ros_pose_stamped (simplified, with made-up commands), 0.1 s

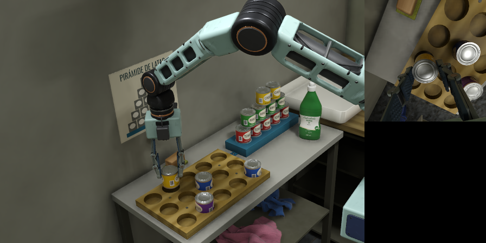R 614 119 87, 0 0 -100, -79 -61 -1, 49. Camera -126 871 795, 59 -66 -47, -78 -62 -9
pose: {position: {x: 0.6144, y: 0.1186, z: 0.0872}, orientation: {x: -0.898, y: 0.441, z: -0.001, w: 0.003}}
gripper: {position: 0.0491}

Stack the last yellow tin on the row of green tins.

pose: {position: {x: 0.6128, y: 0.0997, z: 0.1272}, orientation: {x: -0.890, y: 0.456, z: -0.001, w: 0.003}}
gripper: {position: 0.0413}
